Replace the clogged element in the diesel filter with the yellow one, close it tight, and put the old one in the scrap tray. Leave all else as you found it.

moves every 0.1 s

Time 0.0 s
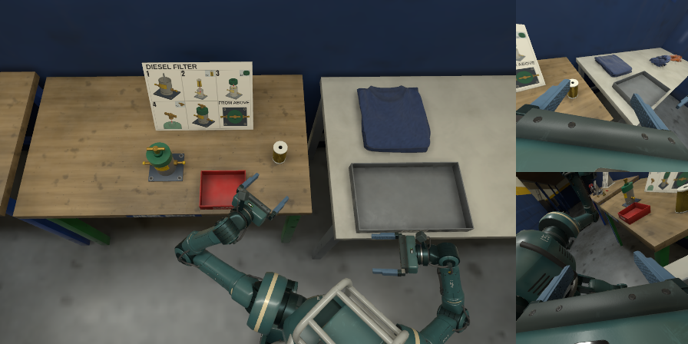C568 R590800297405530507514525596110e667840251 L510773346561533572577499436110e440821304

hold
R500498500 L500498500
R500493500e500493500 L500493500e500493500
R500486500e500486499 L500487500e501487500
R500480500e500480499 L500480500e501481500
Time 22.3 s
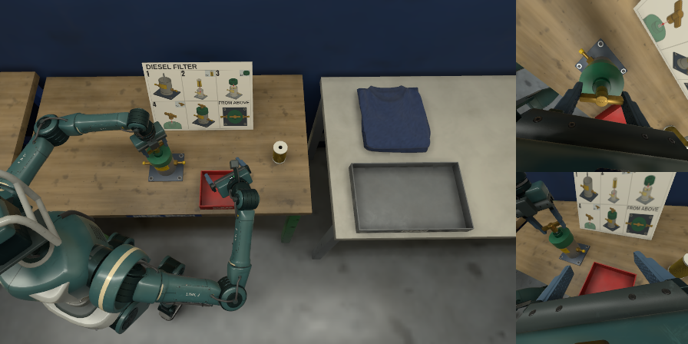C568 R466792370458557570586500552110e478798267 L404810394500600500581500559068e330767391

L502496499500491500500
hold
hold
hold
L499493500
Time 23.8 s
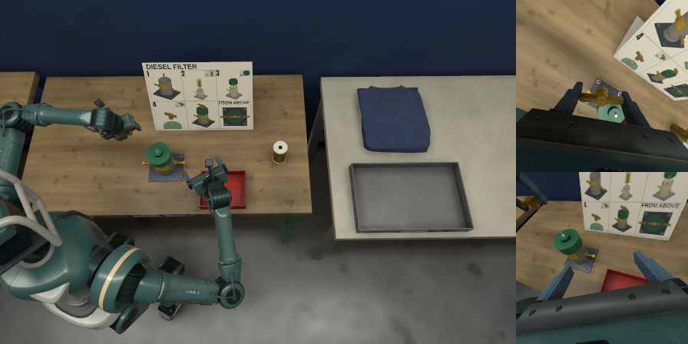C568 R445799374462558572588500547110e475803269 L379795406501594533594487531068e307755395

R462511507500503500500 L467491517514514502500
R462512508500503500500 L467490517514513502500
R462512508500503500500e487517517 L467490517513513502500
R462512508500503500500e484518519 L467490517513514502500
R462512507 L467490516514514502500
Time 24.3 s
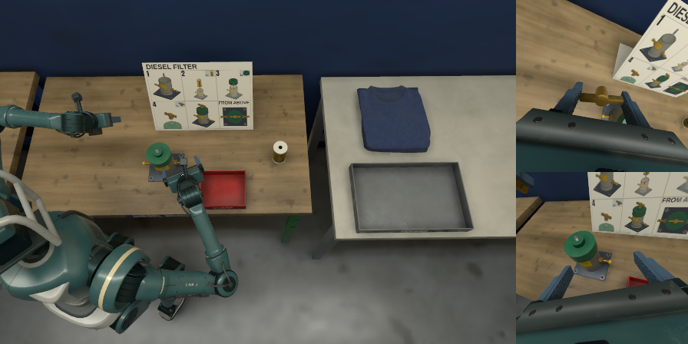C568 R425805378466557574591500541110e469811276 L362790415510583554599487502068e284753393

R463511507500502500500 L467490516514513502500
R464511507500503500500 L468490516514513502500
R471509506 L468490516514513502500
R479506504500501499500 L468490516514513502500
R488503502 L468490515513514502500
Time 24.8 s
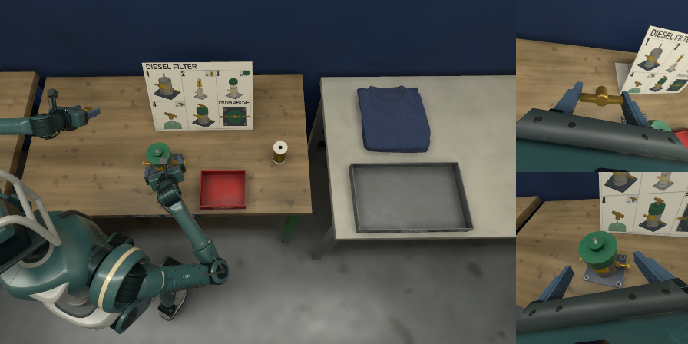C568 R410809381469557576592500538110e461818286 L346786423521569569597492478068e260756382

R494502501500501500500 L469490514513513502500
R498501500 L474491512512511501500
R499501499 L481493509509508501500
L489496505505505501500
hold
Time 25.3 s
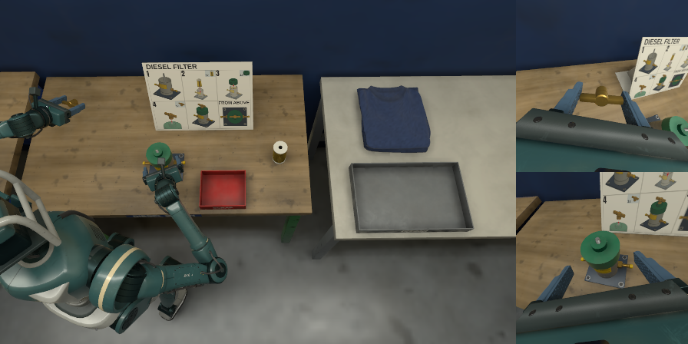C568 R409810381470557576593500537110e460819286 L334782429533557575591500459068e244760368

hold
hold
hold
R497504506
R494508513
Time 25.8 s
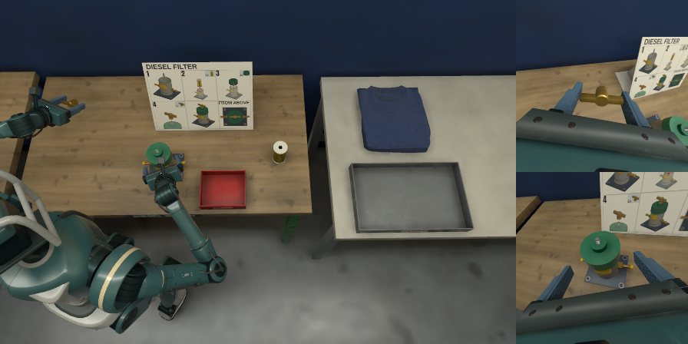C568 R408811383469557576593500538110e459819287 L334782428533557575591500460068e244760368

R492511519
R491513522
R490515523
R490515523
R491513520
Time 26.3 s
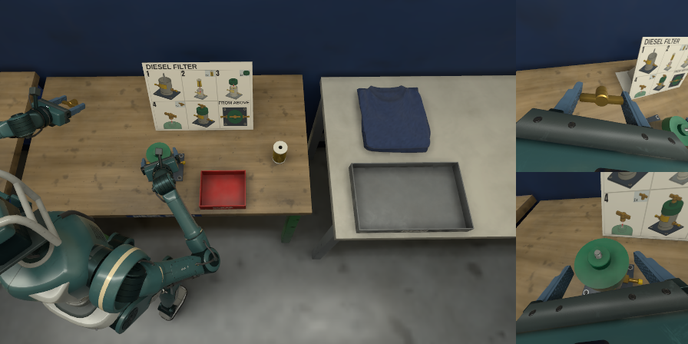C568 R403818395469558576593500538110e453822295 L334782429533557575591500460068e244760368

R493509515500500500460
R497505508500500500460
R499502503500500500460
R500501501500500500460
R500501500500500500490
R500501500500500500490
R500501500500500500490
hold
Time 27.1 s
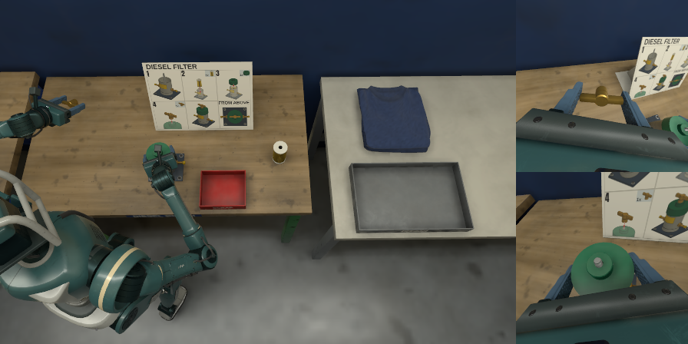C568 R401820398469558576593500538092e451823297 L334782428533557575591500460068e244760368

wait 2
R500495500
R500489500
R500478501
R499470500
R499464499
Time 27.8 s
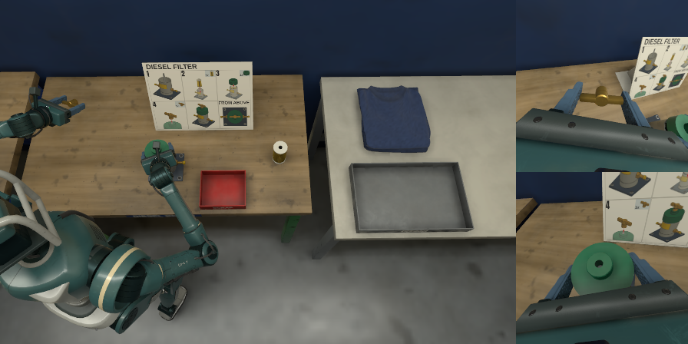C568 R401813398469558576593500538092e451820301 L334782429533557575591500460068e244760368

R497464498500499500500
R489471494500495500500
R479482488500491500500
R468494481500487500500
R460502476500483500500
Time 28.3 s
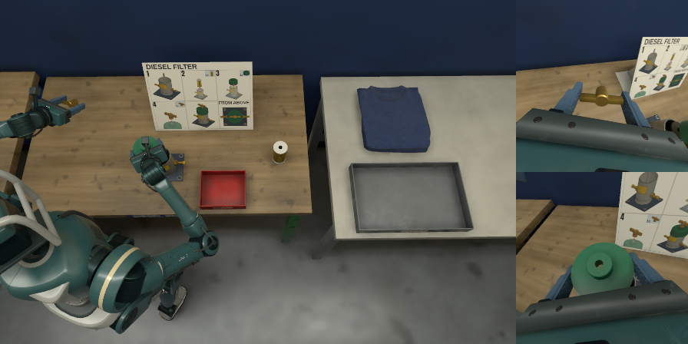C568 R393801393460558571587500549092e452816308 L334782429533557575591500460068e244760368

R457506473500482501500
R457508472500482501500
R461513474500483500500
R466520478500486500500
R474532483500491500500
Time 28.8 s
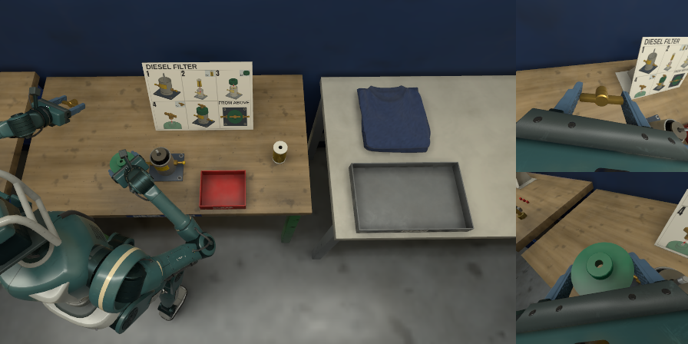C568 R374806380442558557570500571092e448820306 L334782429533557575591500460068e244760368

R481543487500496500500
R487550490
R489552491
R490551492
R491547493500499500500
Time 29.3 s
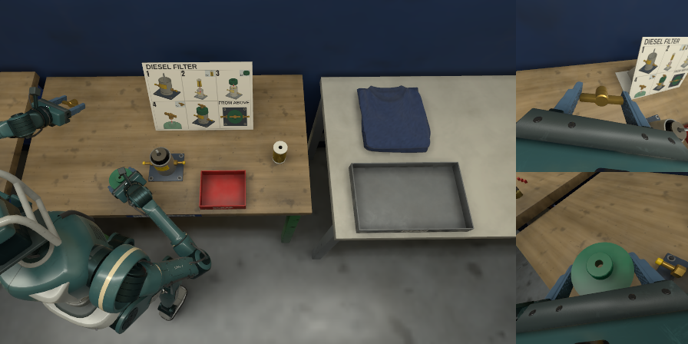C568 R364830374439558554566500575092e444829292 L334782429533557575591500460068e244760368

R494538495
R497529496
R499520498
R499513499500500500518
R500507500
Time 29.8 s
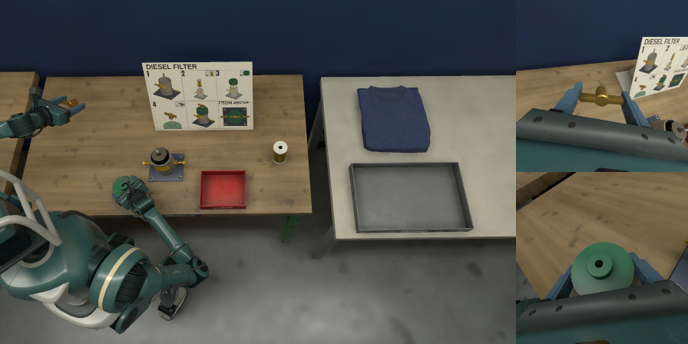C568 R362847373438557554565500576093e443831286 L334782428533557575591500460068e244760368

hold
hold
hold
hold
hold
R500491499
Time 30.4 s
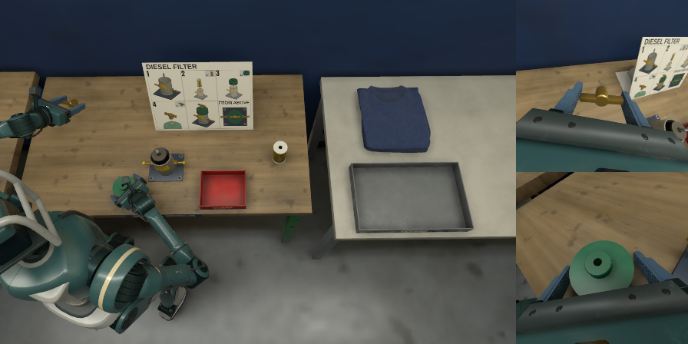C568 R362848373438558554565500576110e443831286 L334782429533557575591500460068e244760368

R501478499500501500500
R505464500500503500500
R511457498500505500500
R519454496500508500500
R526454495500510500500
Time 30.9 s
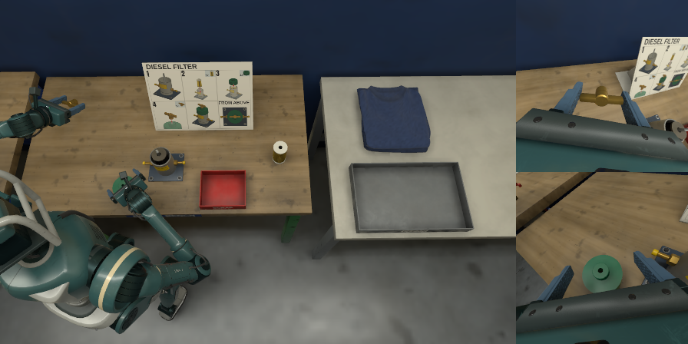C568 R368827371443557559572500569110e444830289 L334782429533557575591500460068e244760368

R532456497500512500500
R536461501500513500470
R542472509500513500500
R547482517500513500500e513491500
R551488522500513500500e513491498
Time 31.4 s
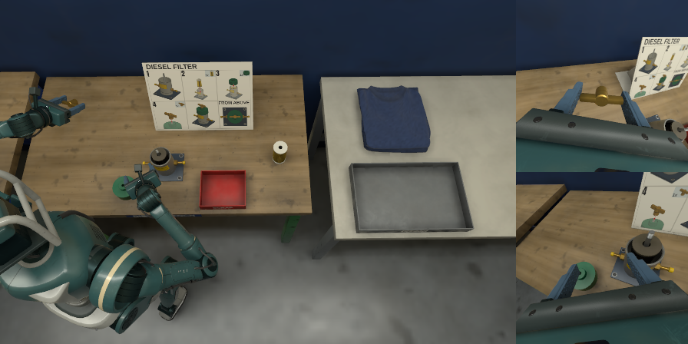C568 R390811375459558571586500551082e451825290 L334782429533557575591500460068e244760368

R550492523500512500500
R543494520500510500500
R532495515500508500500
R518497508
R507499503500502499500
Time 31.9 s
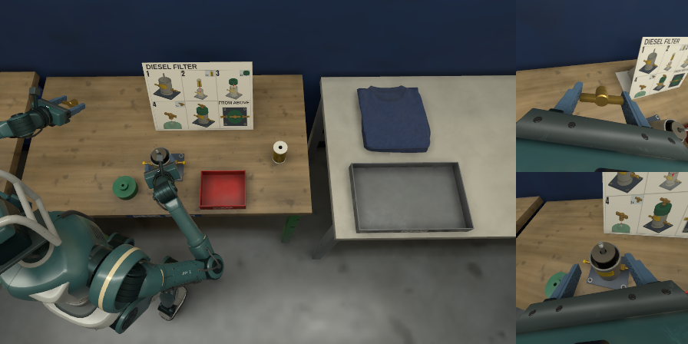C568 R407809383468558575592501539080e457821290 L334782429533557575591500460068e244760368

R502500501
hold
hold
R498504505500500500496
R496507510
R495511515
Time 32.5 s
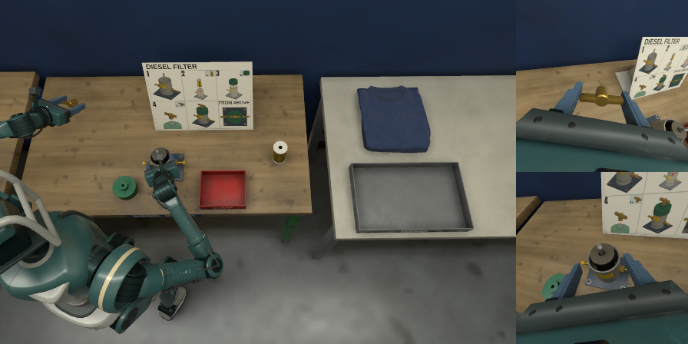C568 R406811385469558575593500538076e455821291 L334782428533557575591500460068e244760368

R494513517
R493514518
R494514518
R495512516
R496509512501500500460
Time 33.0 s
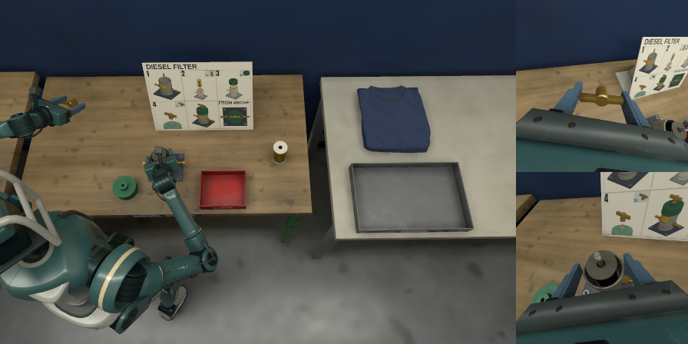C568 R403817394469558575593500538076e451823296 L334782429533557575591500460068e244760368

R498505507501500500460
R499502502500500500460
R500500501500500500460
R500500500500500500460
R500500500500500500490
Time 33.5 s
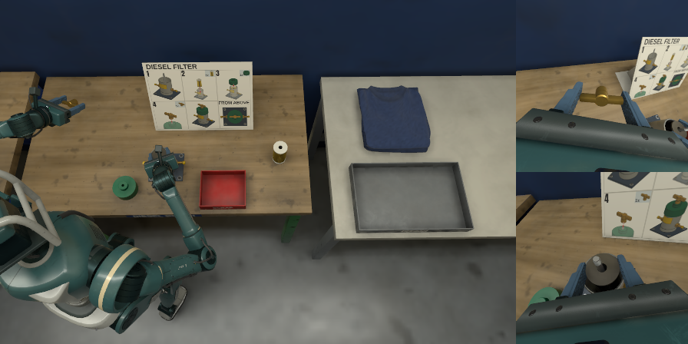C568 R403819397469558576593500538055e450824297 L334782428533557575591500460068e244760368

R500500500500500500490
R500500500500500500490
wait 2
R500495500
R500488500
R500477500
R500468500
R500461501
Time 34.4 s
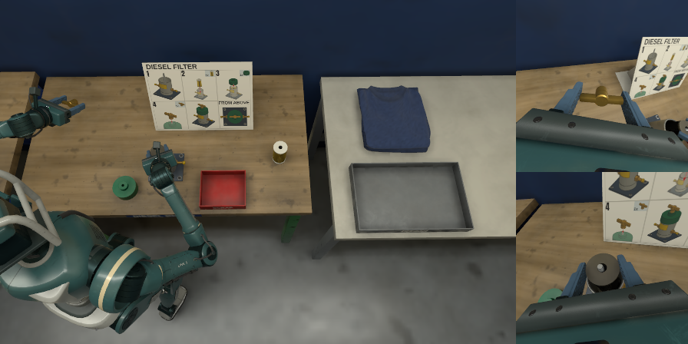C568 R403810397469558576593500538055e451821301 L334782429533557575591500460068e244760368

R500457501
R500455500
R500455500
R500455500
R501457500500501500500e499478526
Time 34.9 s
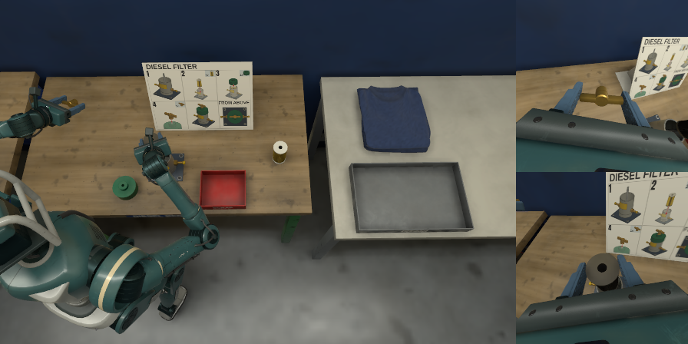C568 R403787397469558575592500538055e453810315 L334782429533557575591500460068e244760368

R505462499500502500500
R511471497500504500500
R523488493501507501500
R534506489501511500500
R543519487500514500500
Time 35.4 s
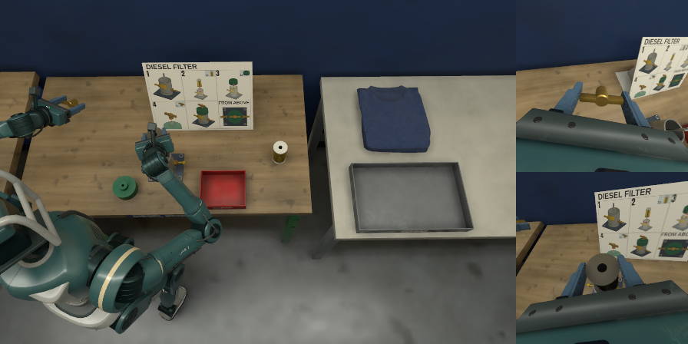C568 R412777394477557579596500528055e456805317 L334782429533557575591500460068e244760368

R546523485500515500500e514517464
R547525484500515500500e511518461
R548526484500515500500
R548526484500516500500
R548526484500516500500
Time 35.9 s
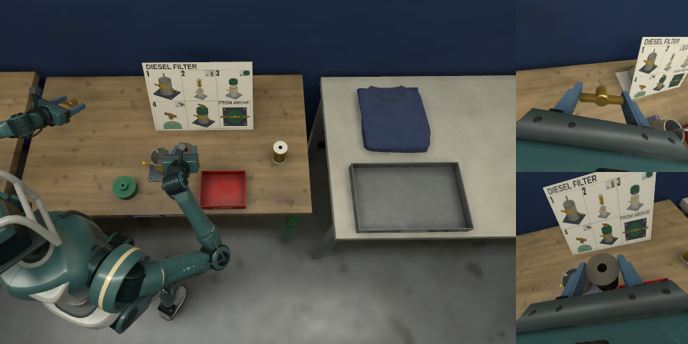C568 R435789387497557582600500503055e463813296 L334782429533557575591500460068e244760368

R547525484500516499500
R548525484500515499500
R547525483500515500500e499508465
R545525484500515500500
R538521486500513500500
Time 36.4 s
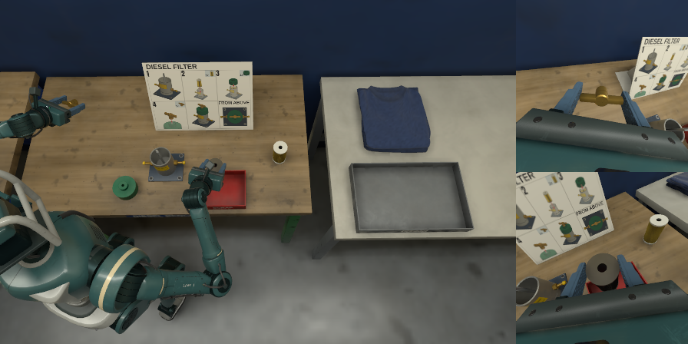C568 R462804378522557579596500472055e464817276 L334782428533557575591500460068e244760368

R529515489500510500500
R517508494
R506503498500502500500
hold
hold
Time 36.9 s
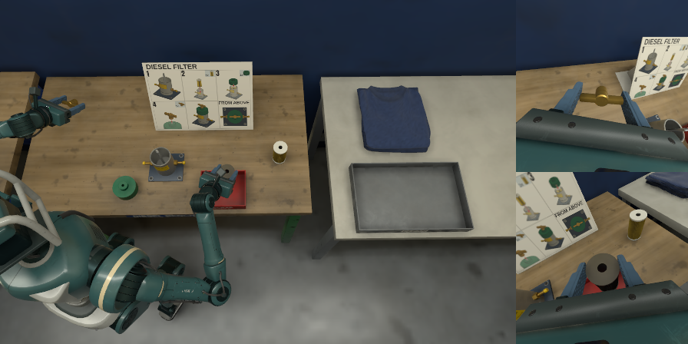C568 R471808375530558576593500463055e463818271 L334782429533557575591500460068e244760368

R499499500
hold
hold
R499499500
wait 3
R500508500
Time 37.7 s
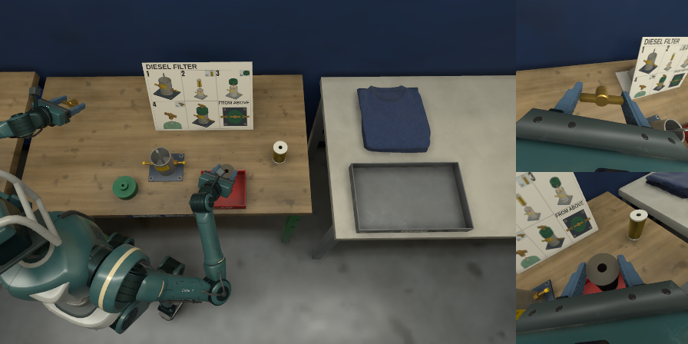C568 R470808375530557576593500463055e463818271 L334782429533557575591500460068e244760368

R500518500
R500526500
R500529500
R500528500
R500523499
